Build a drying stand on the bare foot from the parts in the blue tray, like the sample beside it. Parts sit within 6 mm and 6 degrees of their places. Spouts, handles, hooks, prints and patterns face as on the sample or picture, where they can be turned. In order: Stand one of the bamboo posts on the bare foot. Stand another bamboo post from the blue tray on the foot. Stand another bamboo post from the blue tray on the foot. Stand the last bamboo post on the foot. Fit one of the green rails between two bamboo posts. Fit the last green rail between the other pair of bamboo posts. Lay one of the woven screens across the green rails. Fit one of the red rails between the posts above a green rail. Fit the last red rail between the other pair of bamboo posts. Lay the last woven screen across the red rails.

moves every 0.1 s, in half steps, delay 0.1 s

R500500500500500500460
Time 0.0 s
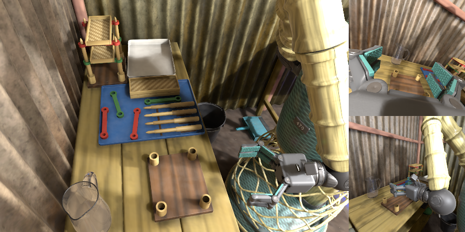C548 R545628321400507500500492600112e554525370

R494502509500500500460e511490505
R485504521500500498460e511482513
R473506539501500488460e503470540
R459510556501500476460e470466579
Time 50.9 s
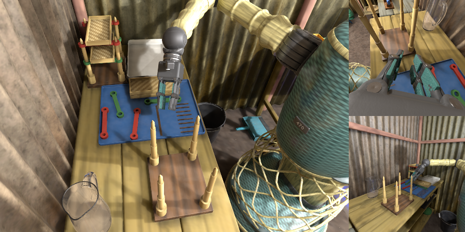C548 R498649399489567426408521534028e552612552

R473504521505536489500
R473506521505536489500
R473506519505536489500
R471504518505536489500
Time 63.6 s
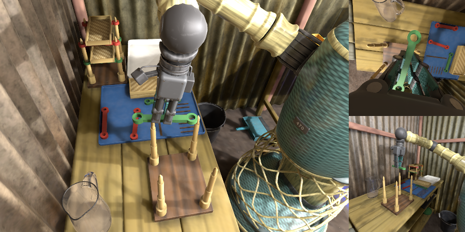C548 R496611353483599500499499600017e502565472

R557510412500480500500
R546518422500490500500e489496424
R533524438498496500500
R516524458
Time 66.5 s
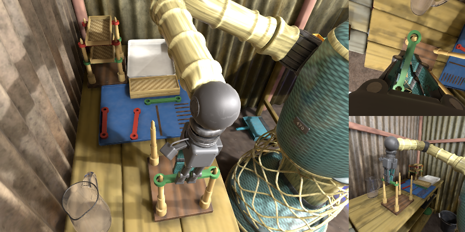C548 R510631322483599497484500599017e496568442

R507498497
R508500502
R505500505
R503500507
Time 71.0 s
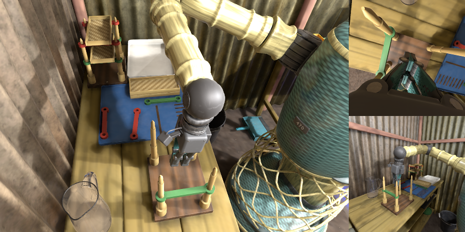C548 R508642342483599496483501599000e495575459

R482492609502502502500e528514613
R483494611e534520614
R483496611e538524613
R481496611502500500500e544524613
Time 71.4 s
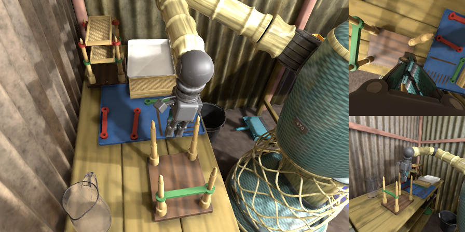C548 R504641366482598496483501599000e501578484

R481498611e550528608
R483500611e555532609
R483504611e560540606
R483508611502502500500
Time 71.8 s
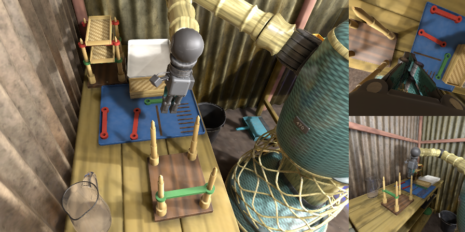C548 R500640390482598496483501599000e512584509

R482512609
R482516607502500502500
R482522607
R483530605
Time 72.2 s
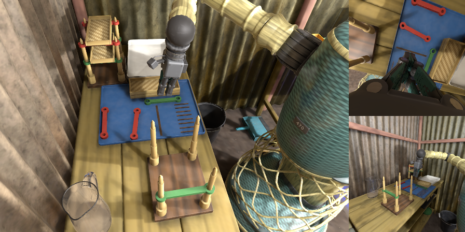C548 R496644413481598496484500599000e527594530

R486544599
R485556593502502500500
R487566585
R487574575
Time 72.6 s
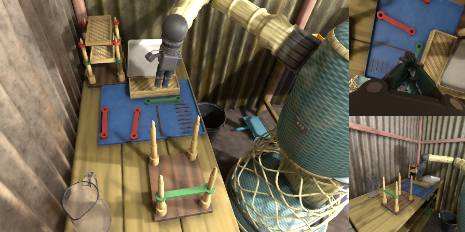C548 R493654434481598497484500599000e545606546

R489576551
R491572529
R495552511502500502500
R498530502
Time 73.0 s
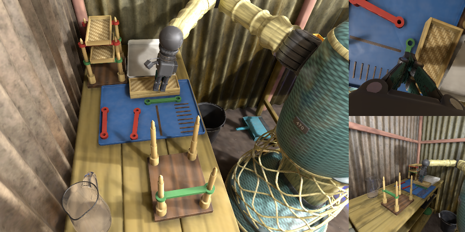C548 R490668444481598497484500599000e555614553

R500512498
R500504498
hold
hold
hold
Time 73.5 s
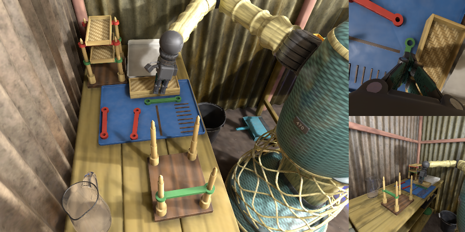C548 R490673444480598497484499599000e555614553

R497512497
R495526497500500498500
R495538497
R495540497
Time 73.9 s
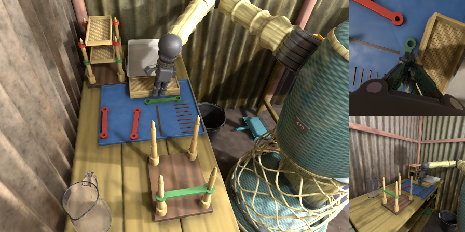C548 R489677444481598498484499599000e554614553

R497532497498498500500
R498518500
R502508500
R502504498
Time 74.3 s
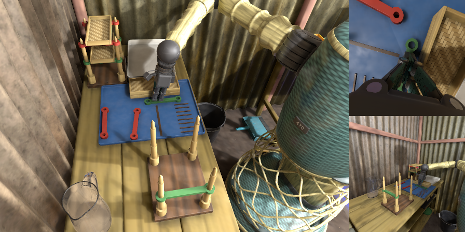C548 R488682444481598497484500599000e553615552

R502506492
R503506486
R504506484
R503504486
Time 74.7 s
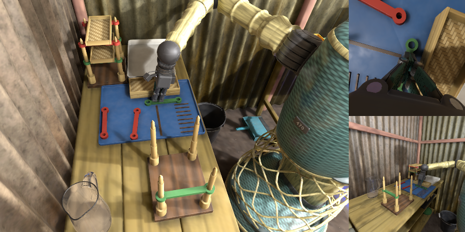C548 R489682442482598497484500599000e552614552

R502496490
R503486497500500500518
R504472501
R504464501
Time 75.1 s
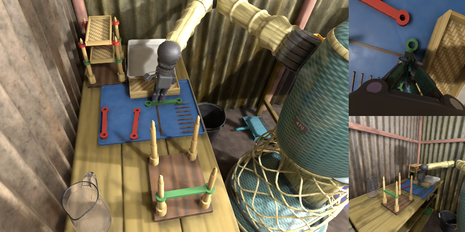C548 R489680441482598497483500599006e551613551

R504470501
R502482500
R502492500
hold
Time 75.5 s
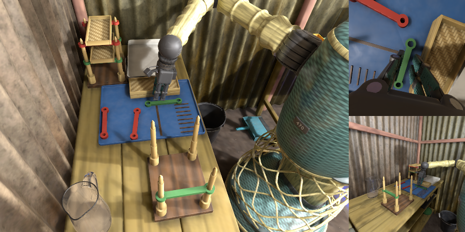C548 R490675441482598497483500599024e552613551

hold
R500508498
R500520498502502502500
R498530500
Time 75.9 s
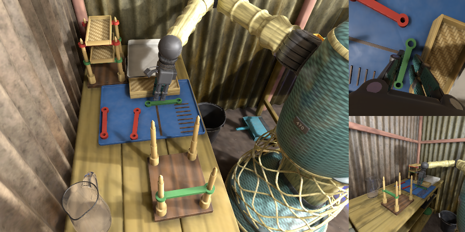C548 R490676441481598497484500599024e552613551

R498534500
R498528500
R500516498
R500506498
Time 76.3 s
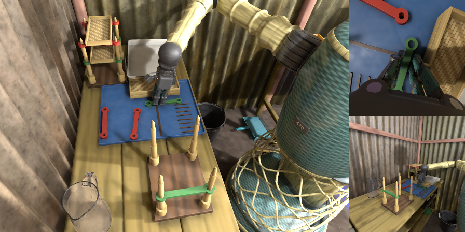C548 R489683441481598497484500599024e551613551

R500502500
R500502500
R500500500500500500476
hold
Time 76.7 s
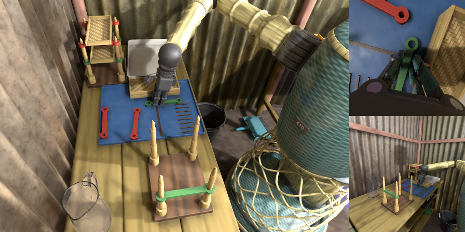C548 R489684441481598497484500599024e551614551

hold
hold
hold
hold
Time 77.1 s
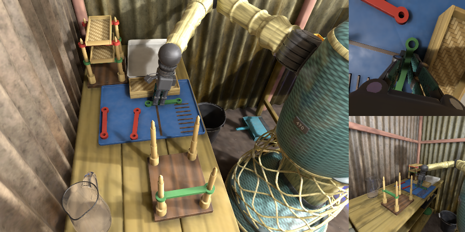C548 R489683441481598497484500599016e551614551

R500484498
R501466496
R503444488
R503428476e482488490
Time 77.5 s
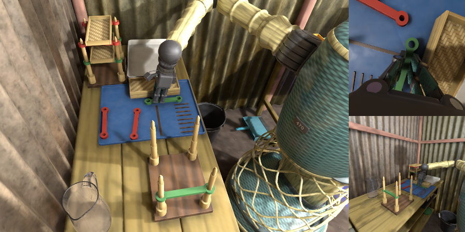C548 R489679440481598497484500599016e551613551

R506420456
R510420439
R510420428
R511422425500498500500
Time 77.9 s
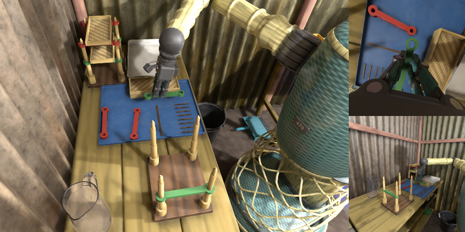C548 R491662430480598497484499599016e544608546

R511424423
R510424420
R510426420e442452440
R510426420
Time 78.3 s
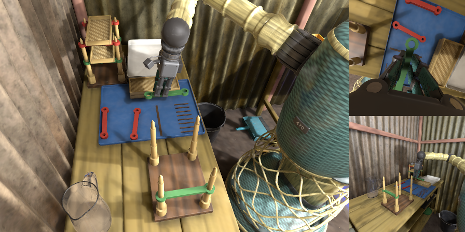C548 R493647416480598497484499599016e531597534

R511430423
R512428421
R512428419
R510430418
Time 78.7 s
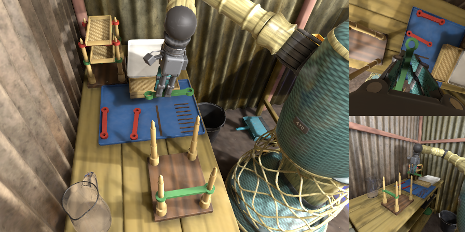C548 R495631399480598497484499599016e520585520

R511434416498498500500e464450422
R513442415e467456421
R512464419e470462425
R511484431e475472437
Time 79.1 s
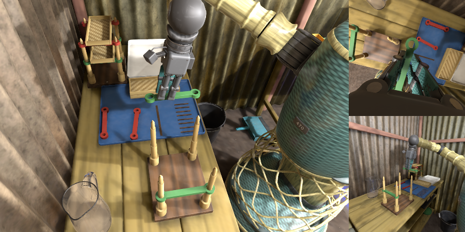C548 R498617381481598497483500599016e512573502

R508502455
R504512474
hold
R501504496
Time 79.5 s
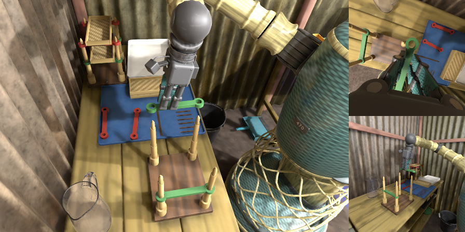C548 R499617370481598497483500599016e508569492

hold
hold
hold
R503510488
R503522478500502500500
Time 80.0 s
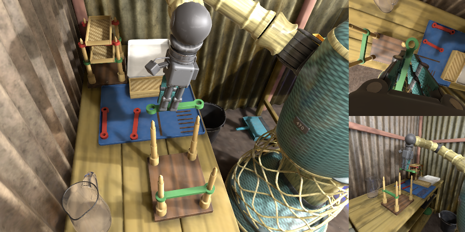C548 R500617370480598497483500599016e508569492

R502534474
R502538480
R502538490
R500534498
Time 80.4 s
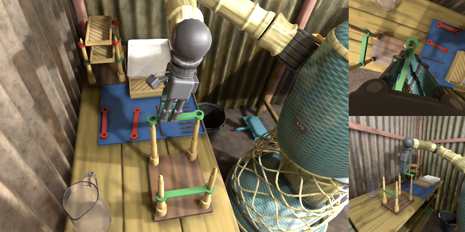C548 R500624365481598497484500599016e506570487

R500526500e494518501
R500518500
R498510498
R497502497
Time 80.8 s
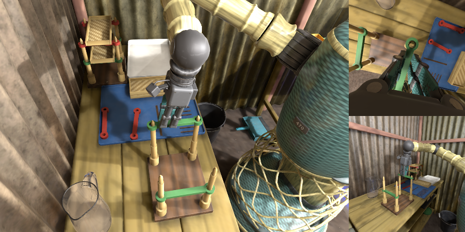C548 R500630365481598497484500599016e504573487

R499500496
R503500495
R507500497
R508498502
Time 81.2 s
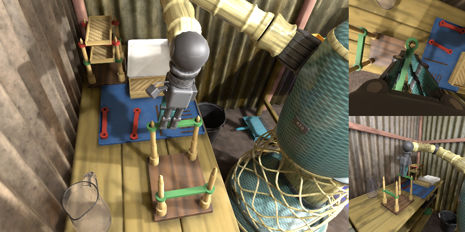C548 R500630364481598497484500599016e504573486

R507498506
R503498507
R499500506
R495500505
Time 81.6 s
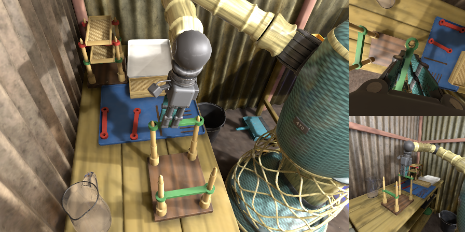C548 R501630365480598497484500599016e504573487

R494500501
R493498496
R495498493
R499500494
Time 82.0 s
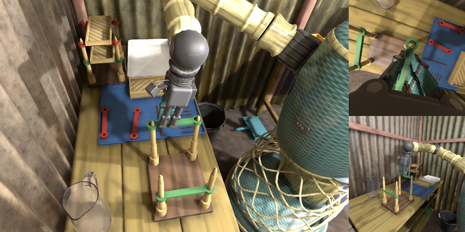C548 R499630365481598497484500599016e504573488

R503500497
R506500499
R506506501
R502512500
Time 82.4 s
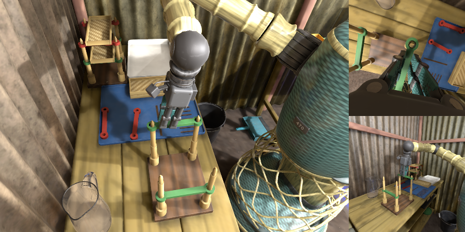C548 R500630365480598497484500599016e504573487

R500514500
R500512500
R502508500
hold
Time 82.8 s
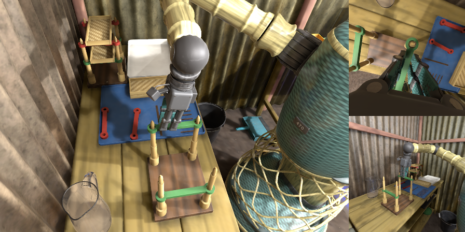C548 R500633365480598497484500599016e504574487

R500500498
hold
R500502500
R500514500
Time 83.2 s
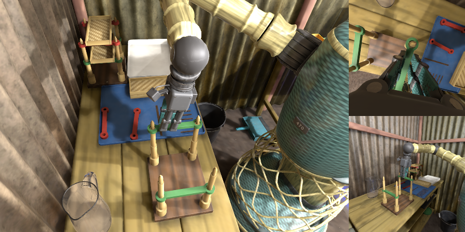C548 R500634365481598497484500599016e504574487

R500530500
R500552500e490526498
R500568500e488532497
R502568500500498502500e488532497
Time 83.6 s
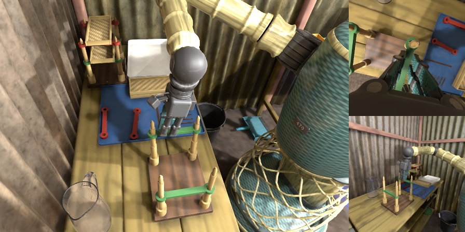C548 R500640365481598497484500599016e503577487

R502554500e492524498
R502536500e494518499
R500522500
R500510500
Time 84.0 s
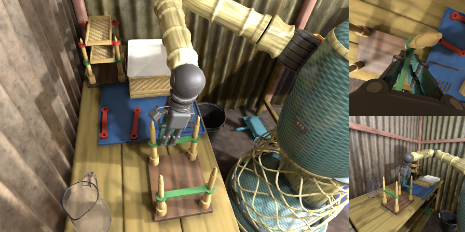C548 R500653365480598497483500599016e501583486

hold
hold
R500504498500500500511
hold
hold
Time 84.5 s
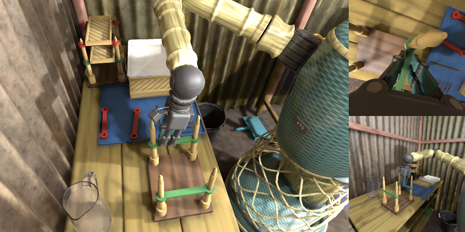C548 R500653365480598497483500599021e501583486

hold
hold
hold
R500484500
R501470504
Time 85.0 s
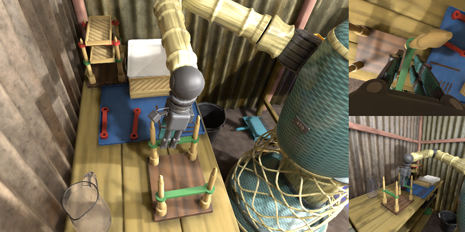C548 R500654365480598497483500599028e500583486

R497460522
R494458544500500500493
R488466571500500498500
R485482593501500494500e543522590
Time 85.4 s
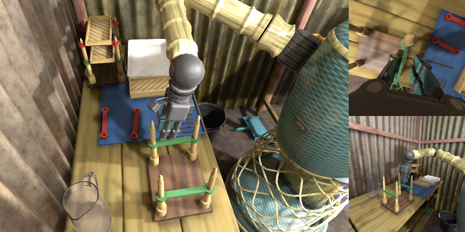C548 R499646370480598497483500599023e504581492

R483492603502502492500e548536597
R483498603502502492500
R483500601502500492500
R483502601504500493500
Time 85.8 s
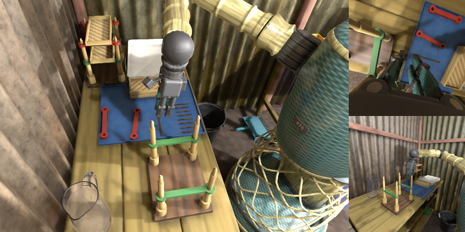C548 R495643391485599497484500599020e514587513

R485504603504500493500
R483504603502502492500
R483504603502502490500
R483504601504500491500
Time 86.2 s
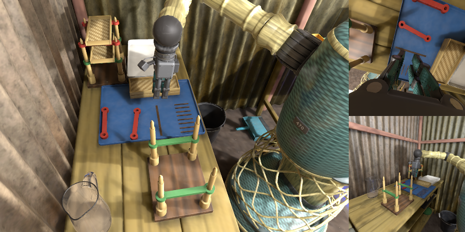C548 R492644413490600498484501599020e528594531

R483506601504500493500
R483510601504500493500
R483516601503502495500
R485524593503502497500
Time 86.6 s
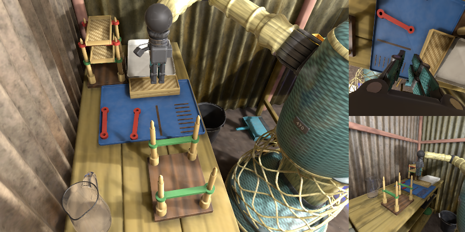C548 R488646436497600499484500599021e541602544

R489536567
R494546538502500498500
R496540516
R500526502
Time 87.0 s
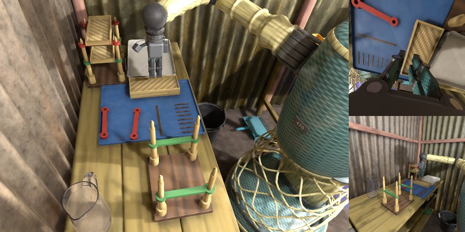C548 R486653451499600500485500599020e551609551

R500512498
R500504498
hold
hold
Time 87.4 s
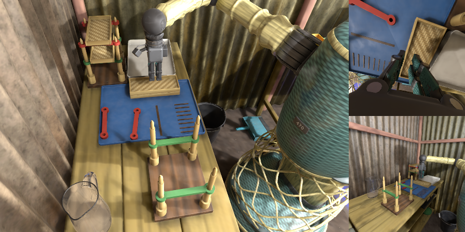C548 R485657451499600500485499599020e552610551

R500514498
R500530498
R498552498
R498568498
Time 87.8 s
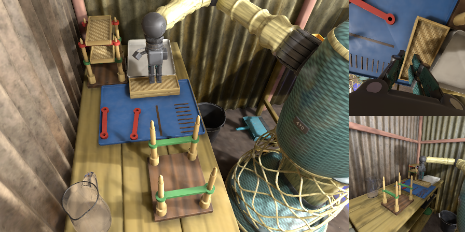C548 R485662451499600500485499599020e552610551

R498568498
R498554498500498500500
R500538498
R500522498
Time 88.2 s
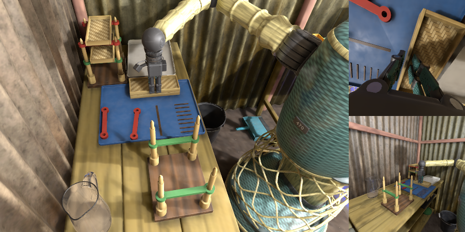C548 R485674451500600501484499599020e551612551

R502512500
hold
hold
R500498498500500500479
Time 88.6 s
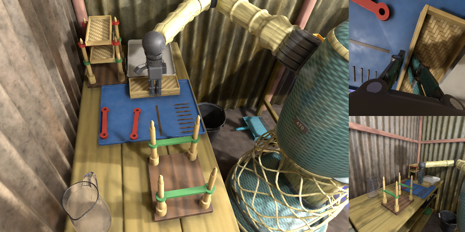C548 R485678451500600501484499599020e551612551

hold
hold
hold
hold
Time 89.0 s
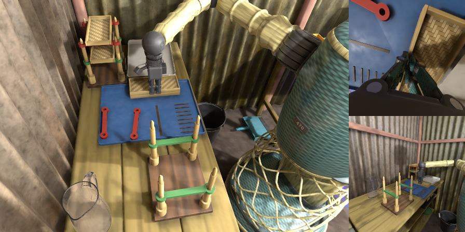C548 R485678451500600501484499599006e551612551

hold
R500484500
R500466498
R504444491
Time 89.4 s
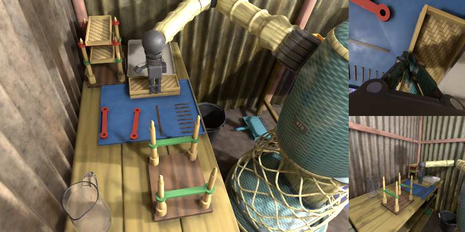C548 R485676451500600500484500599006e551612551

R508426481500496500500
R513416462500490500500e476484486
R519414445500482500500
R520420437500472498500
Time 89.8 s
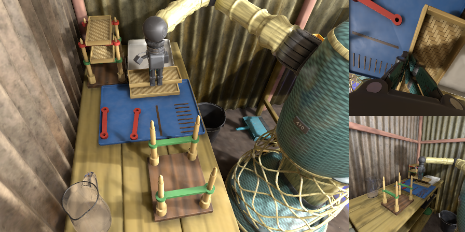C548 R486662447499600500480500598006e549610550

R521422435500466500500
R520430437500464500500
R522436439500464500500
R522438437500464498500
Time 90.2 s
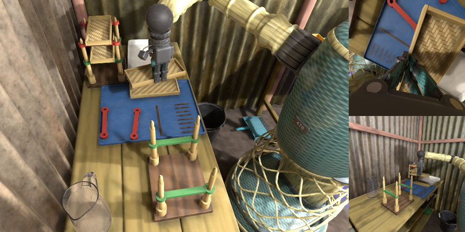C548 R491644432499600500455500589006e540602542

R521440435500464498500
R521442433500462500500
R523444433500462500500e458464451
R524448432500464500500
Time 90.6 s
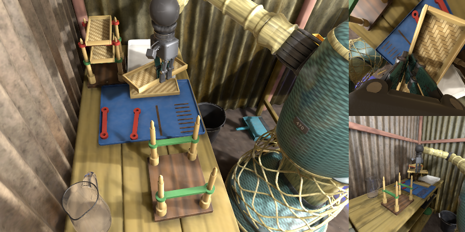C548 R496631418499600500432500573006e531592533

R523452427500464500500
R525454426500464500500
R527458426498464500500
R525464424498462500500
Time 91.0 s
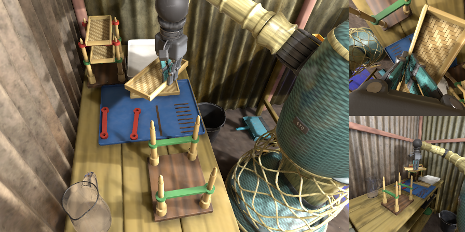C548 R502621402500600501415499552006e522583521

R526466422500462500500e460466432
R526470420500464500500e459470425
R527474418500464500500e463470426
R529476418498464500500e468470425
